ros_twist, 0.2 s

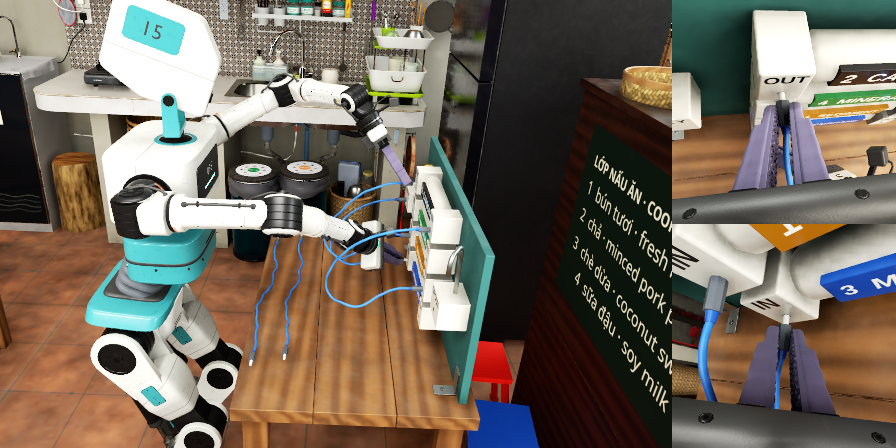R 647 129 72, 55 60 -58, 2 -70 -71, 12. L 648 139 314, 58 -19 -79, 3 -97 25, 12. Base. Camera 493 -1317 885, -2 90 -44, 100 4 4

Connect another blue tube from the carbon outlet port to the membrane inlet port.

right_twist: {linear: {x: 0.010, y: 0.004, z: -0.005}, angular: {x: -0.03, y: -0.02, z: -0.01}}
right_gripper: {position: 0.000}
left_twist: {linear: {x: 0.054, y: 0.002, z: 0.009}, angular: {x: -0.03, y: -0.07, z: 0.01}}
left_gripper: {position: 0.000}
cmd_vel: {linear: {x: 0.000, y: 0.000}, angular: {z: 0.00}}
